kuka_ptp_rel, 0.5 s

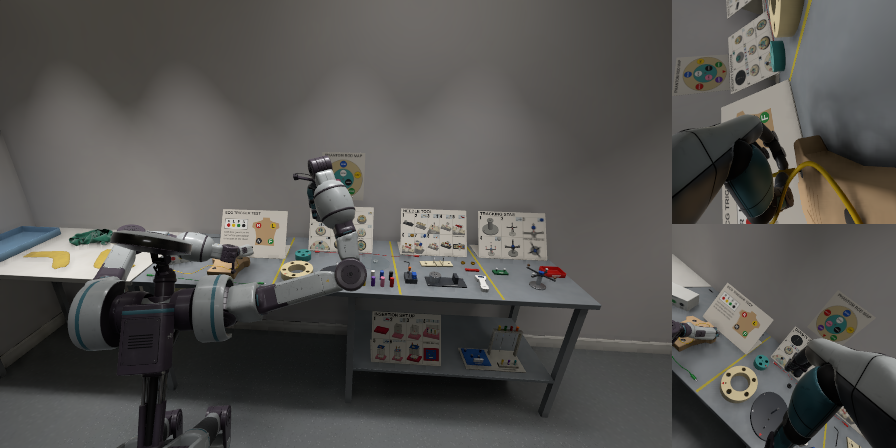R joints 56 101 34 101 103 -104 17, 472 -565 463, 0 0 -100, 100 0 0, 119, tips 21 -13 152, 30 130 154, 6 130 155. L joints 137 14 -106 106 23 -74 32, 827 -146 76, 78 42 -47, -50 86 -6, 0, tips 24 -44 134, 30 -69 137, 9 -56 78. Torso joints 283. Base. Camera -897 -499 949, 92 -11 -38, -12 -99 1

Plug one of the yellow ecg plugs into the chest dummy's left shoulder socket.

R: PTP_REL {A1 -0.09, A2 -0.28, A3 -0.16, A4 0.22, A5 -0.22, A6 0.06, A7 0.05}
L: PTP_REL {A1 -1.13, A2 -0.30, A3 -1.09, A4 -0.35, A5 -1.45, A6 0.21, A7 1.10}
L: SET_thumb({thumb_x 0.1, thumb_y -2.8, thumb_z -1.8})
L: SET_index({index_x 0.6, index_y 2.5, index_z -1.7})
SET_torso({t1 2.6})
